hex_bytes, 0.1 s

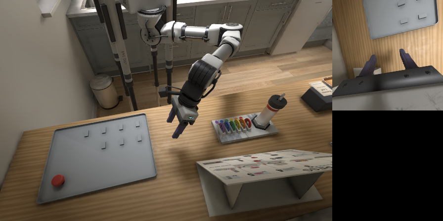R 18 488 310, -36 91 -20, -25 12 96, 65. Base. Camera 1533, -1 78 62, 100 1 0

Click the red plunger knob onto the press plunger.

8FD8128B48258467A26E2800800800
